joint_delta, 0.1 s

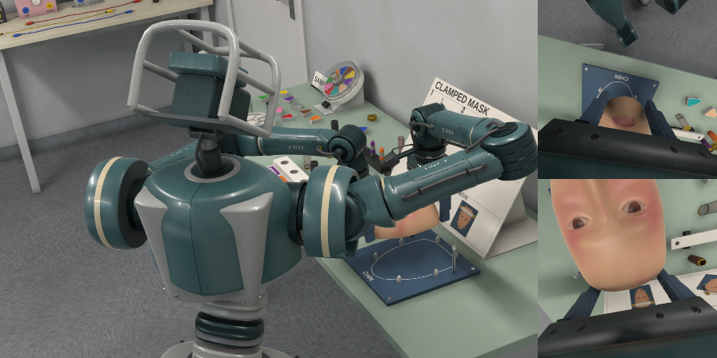R joints -32 112 30 117 -76 78 -92, 381 -349 123, 1 -1 -100, 77 64 1, 96. L joints 89 -23 -82 85 -96 95 -124, 269 -215 124, 6 -7 -100, 78 63 0, 63. Torso joints 315. Base. Camera -1122 -507 1024, 83 29 -47, 27 -96 -11

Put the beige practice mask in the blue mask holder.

R498502502500510500499499 L500503501500494494500495 B473483497
